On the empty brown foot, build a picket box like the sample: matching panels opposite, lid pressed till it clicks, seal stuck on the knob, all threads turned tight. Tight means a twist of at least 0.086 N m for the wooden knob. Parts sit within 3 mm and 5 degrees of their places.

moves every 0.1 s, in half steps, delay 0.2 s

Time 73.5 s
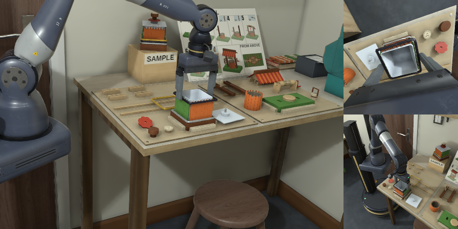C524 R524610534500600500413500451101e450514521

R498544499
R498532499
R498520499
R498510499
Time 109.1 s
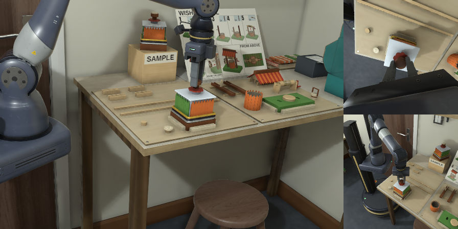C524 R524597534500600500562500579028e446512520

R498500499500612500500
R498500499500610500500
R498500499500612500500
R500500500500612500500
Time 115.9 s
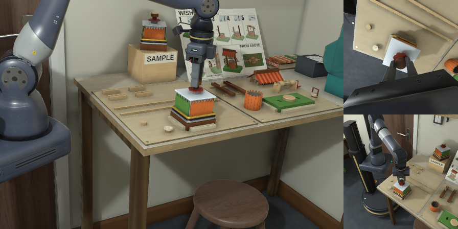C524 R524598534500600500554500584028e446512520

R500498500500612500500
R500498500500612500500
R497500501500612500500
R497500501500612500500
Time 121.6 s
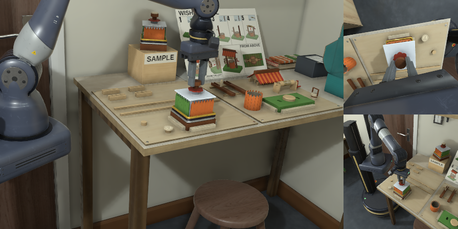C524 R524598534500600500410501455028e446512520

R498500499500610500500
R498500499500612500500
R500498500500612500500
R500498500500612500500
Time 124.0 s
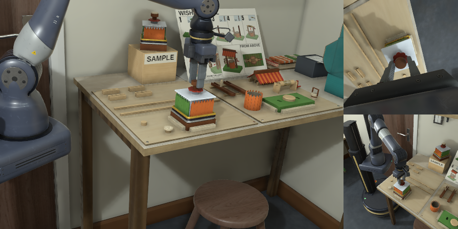C524 R524598534500600500540500408036e446512520

hold
hold
R498500499500454500500
R498500499500406500500
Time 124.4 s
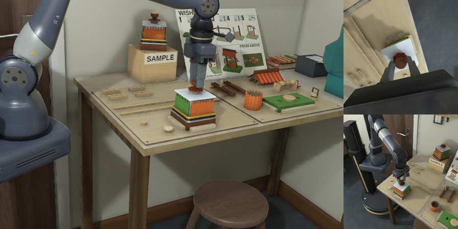C524 R524598534500600500539500408036e446512520

R498498499500388500500
R498498499500390500500
R500498500501390498500
R499500502501390498500
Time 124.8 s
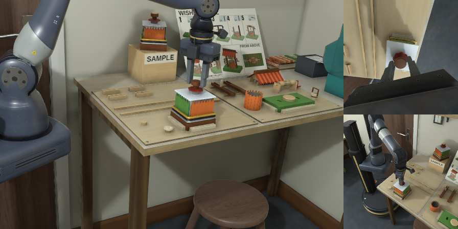C524 R524598534500600500592500460036e446512520

R498500499500390500500
R498498499500388500500
R498498499500386500500
R498498499500390500500
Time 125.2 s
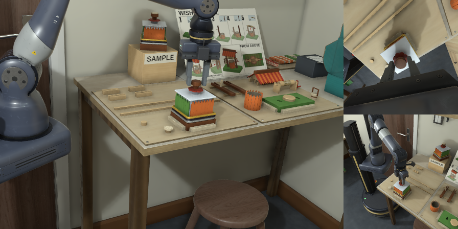C524 R524598534501600500591499541036e446512520

R500500500500390500500
R500500500500390500500
R498500499500388500500
R498498499500388500500
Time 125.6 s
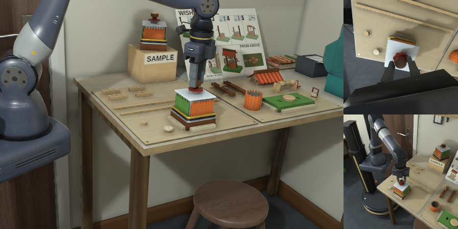C524 R524598534500600500532500595036e446512520

R498498499500388500500
R500498500500388500500
R500500500500390500500
R499500502500386500500
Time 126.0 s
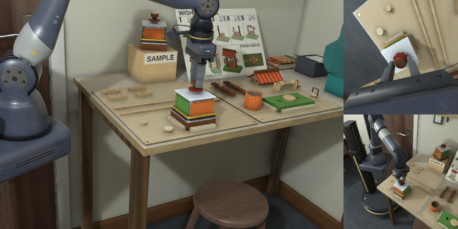C524 R524598534500600500452500588036e446512520

R497500501500390500500
R498498499500388500500
R499498497500390500500
R498500499500388500500
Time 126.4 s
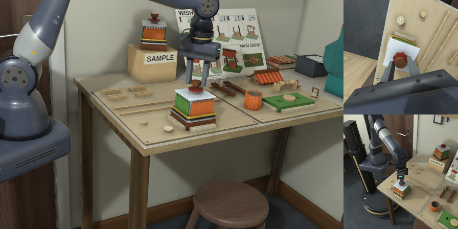C524 R524598534500600500403500522036e446512520

R498500499500390500500
R500498500502388501500
R500498500502388501500
R498500499501388498500
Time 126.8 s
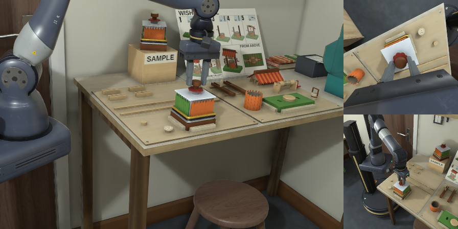C524 R524598534500600500418500443036e446512520

R498500499501390498500
R498498499501394498500
R500498500500436500500
R500498500500476500500
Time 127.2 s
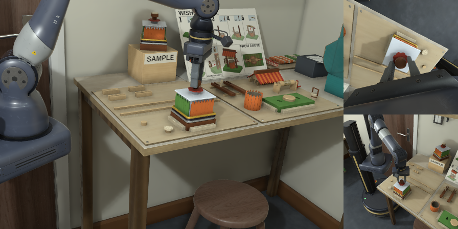C524 R524598534500600500484500401036e446512520

hold
R498500499500500500483
hold
hold
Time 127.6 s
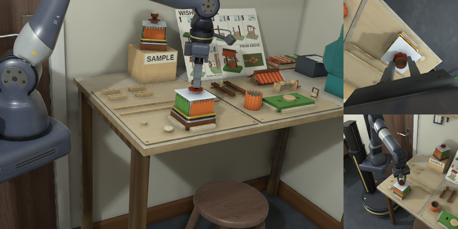C524 R524598534500600500495500400036e446512520

hold
R498500499500508500500
R498500499500546500500
R500500500500588500500
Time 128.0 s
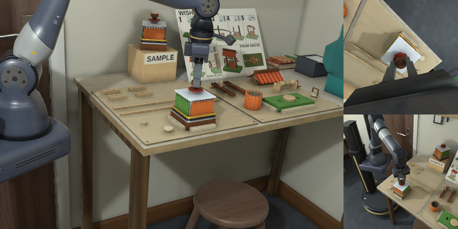C524 R524598534500600500493500400028e446512520

R499500502500608500500
R499498502500612500500
R498498499500612500500
R498500499500610500500
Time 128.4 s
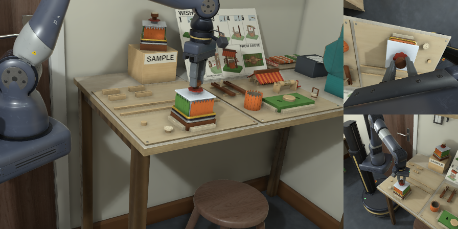C524 R524598534500600500428500430028e446512520

R498498499500610500500
R500498500499610502500
R500498500499610502500
R498500499500612500500
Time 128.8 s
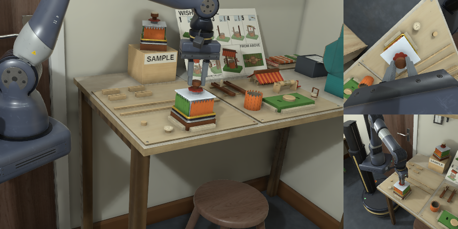C524 R524598534500600500400500506028e446512520

R498500499500612500500
R498498499500614500500
R500498500499612502500
R499500502500610500500
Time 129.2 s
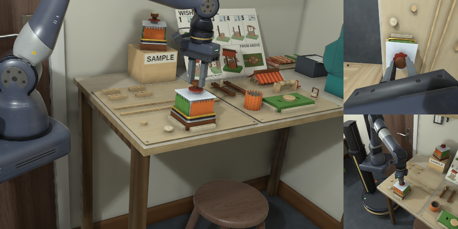C524 R524598534500600500438500578028e446512520

R497500501500612500500
R498500499500612500500
R498498499502614501500
R500498500500610500500
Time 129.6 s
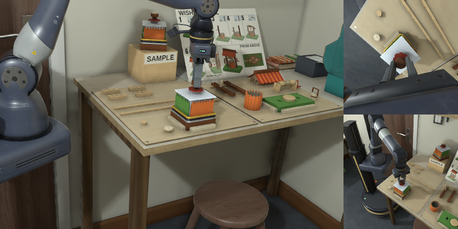C524 R524598534500600500516500599028e446512520

R500498500500610500500
R500500500500610500500
R498500499500612500500
R498498499500610500500
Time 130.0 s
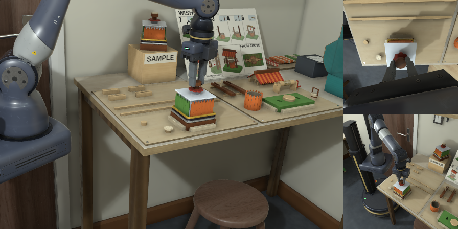C524 R524598534500600500584500555028e446512520

R498498499500612500500
R498498499500612500500
R500498500500612500500
R500498500500612500500
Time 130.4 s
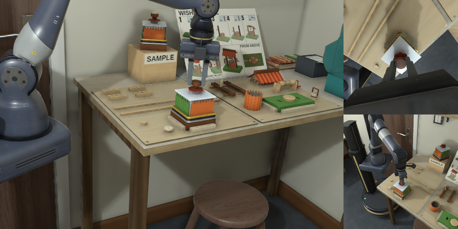C524 R524598534500600500597500476028e446512520

R499498502500612500500
R497500501500602500510
R498500499500564500508
R498498499500524500500
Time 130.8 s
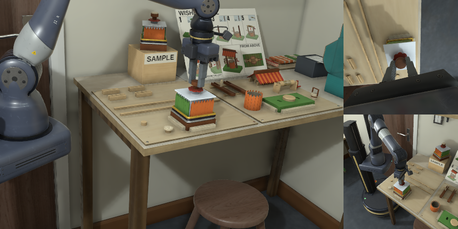C524 R524598534500600500549500413034e446512520

R500498500500504500500
hold
hold
hold
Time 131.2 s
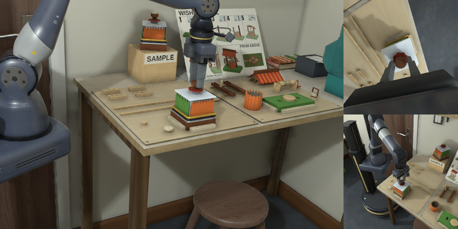C524 R524598534500600501539500408036e446512520

R498500499500456500500
R498500499500412500500
R498498499500392500500
R498498499501390498500
R498498499501392498500
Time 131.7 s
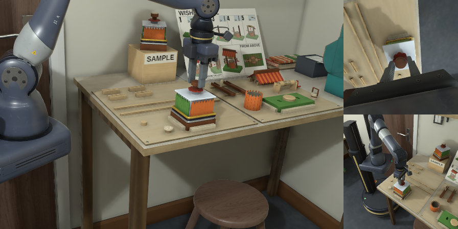C524 R524598534500600500573500432036e446512520

R498500499500394500500
R500500500500392500500
R500500500500392500500
R500498500500392500500
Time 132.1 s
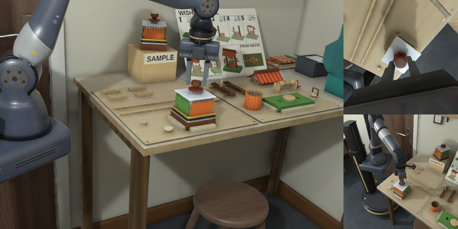C524 R524598534500600500600500505036e446512520

R497498501500392500500
R498498499500392500500
R498500499502392501500
R500500500502394501500
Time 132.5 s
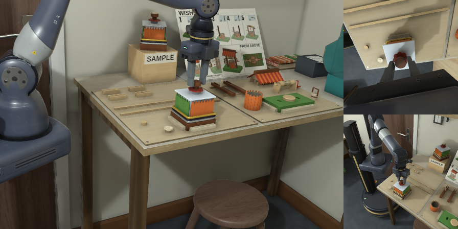C524 R524598534500600500565500576036e446512520

R500500500501394498500
R498498499501392498500
R498498499500392500500
R498498499500390500500
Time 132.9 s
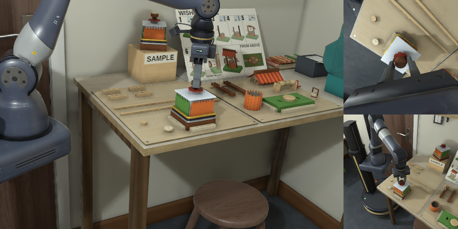C524 R524598534500600501491499600036e446512520

R498500499500392500500
R498500499500394500500
R500500500500402500500
R499498502500438500500
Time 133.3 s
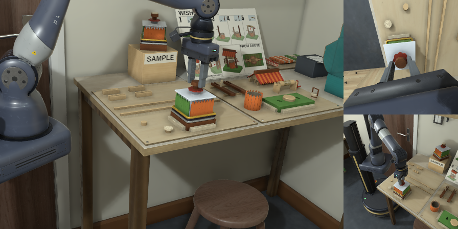C524 R524598534500600500422500562036e446512520

R498498499500478500500
R498498499501496498500
R498500499501500498483
hold
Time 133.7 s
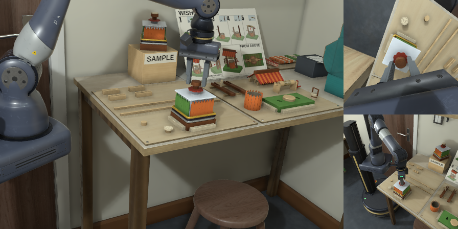C524 R524598534500600500404500529036e446512520

hold
hold
R500498500500508500500
R500498500500544500500
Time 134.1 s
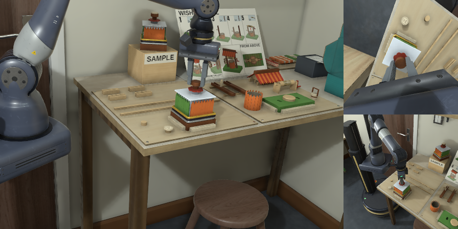C524 R524598534500600501404500529028e446512520

R500498500500584500500
R498498499500604500500
R498498499500606500500
R500498500500608500500
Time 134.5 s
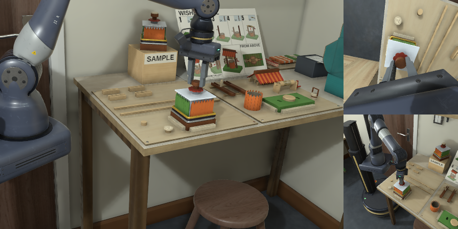C524 R524598534500600501424500566028e446512520

R500500500499608502500
R498500499500608500500
R498498499500606500500
R498498499500608500500
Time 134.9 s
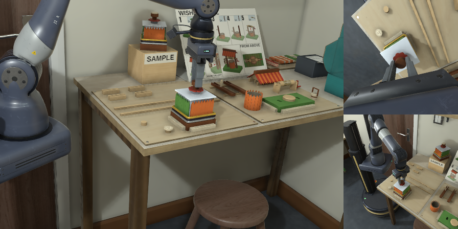C524 R524598534500600500495500600028e446512520

R500500500499608502500
R498500499500608500500
R498498499500606500500
R498498499500608500500
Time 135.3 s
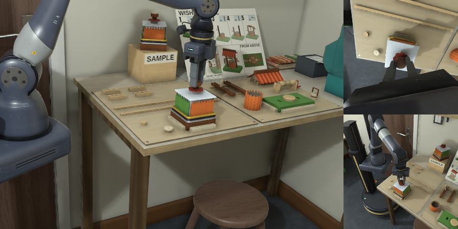C524 R524598534500600500568500574028e446512520

R500498500499608502500
R497500501500610500500
R497500501500602500500
R498498499500562500500
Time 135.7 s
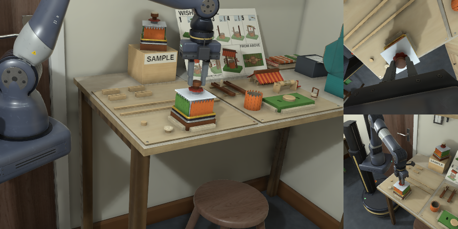C524 R524598534500600500600500502028e446512520

R498498499500524500500
hold
hold
hold
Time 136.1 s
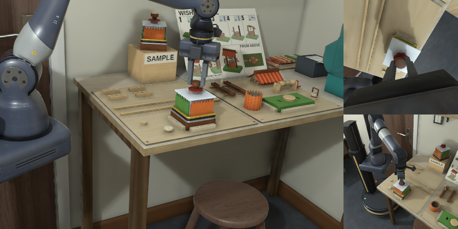C524 R524598534501600500594500465028e445512520

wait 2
R500498500500544500500
R500498500500582500500
R500498500500562500500
R498498499500524500500
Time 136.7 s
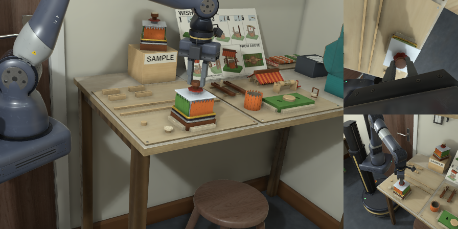C524 R524598534501600500585500447029e446512520

hold
hold
hold
hold
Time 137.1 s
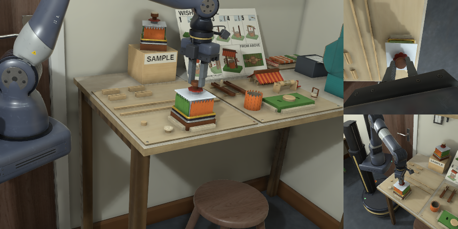C524 R524598534501600500573500432028e446512520

hold
R498500499500546500500
R498500499500582500500
R498500499500562500500
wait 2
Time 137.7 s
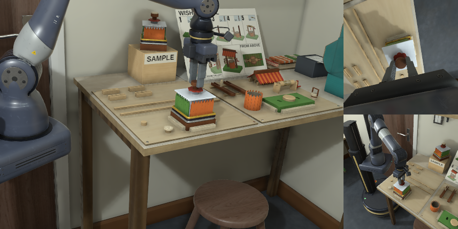C524 R524598534501600500543500410029e445512520

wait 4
R500500500500502500510
hold
hold
hold
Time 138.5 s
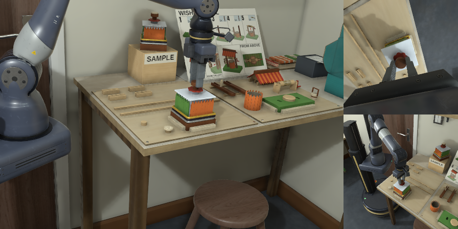C524 R524598534501600500541500409034e446512520

R498498499
hold
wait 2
R500484500
R498470499
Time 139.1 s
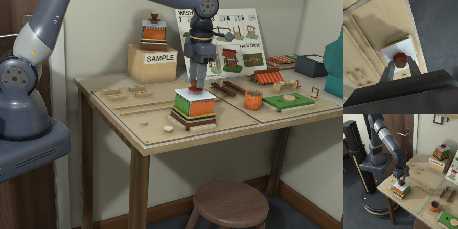C524 R524598534501600500541500409038e445512520

R494464494
R487466487500498500497
R475486472500492500500
R461512457500488500500
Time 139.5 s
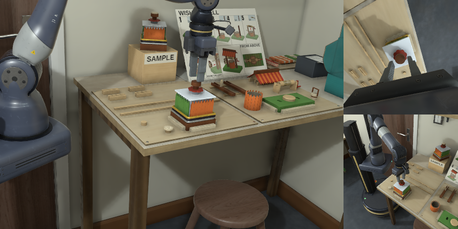C524 R523591533501600500542500409037e443510519

R453544447500488500500
R451568446500488500500
R456582453499488502500
R460584458499490502500
